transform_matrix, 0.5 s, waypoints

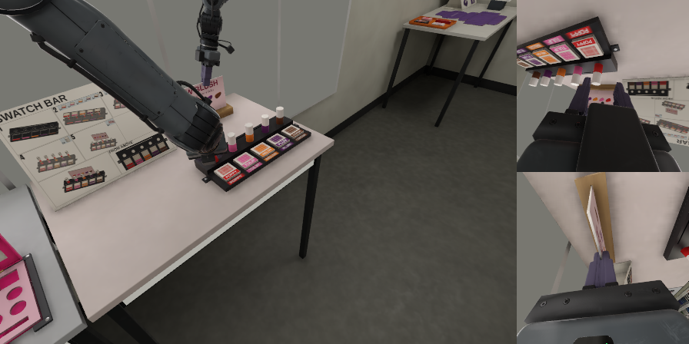R 553 84 164, 2 31 -95, -100 7 0, 2. L 188 329 142, 55 -31 -77, 50 87 0, 44. Base. Camera -345 612 598, 56 -49 -67, -68 -73 -4
right matrix: -0.066 -0.998 0.023 0.553 -0.950 0.070 0.305 0.084 -0.306 -0.001 -0.952 0.164; gripper: 0.002
left matrix: -0.672 0.495 0.550 0.188 0.385 0.869 -0.311 0.329 -0.632 0.002 -0.775 0.142; gripper: 0.044
base: 0.000 0.000 0.000

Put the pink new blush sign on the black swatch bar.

right matrix: -0.046 -0.997 -0.061 0.433 -0.933 0.021 0.359 0.073 -0.357 0.074 -0.931 0.204; gripper: 0.000
left matrix: -0.673 0.495 0.550 0.188 0.385 0.869 -0.312 0.328 -0.632 0.002 -0.775 0.142
base: 0.000 0.000 -0.001
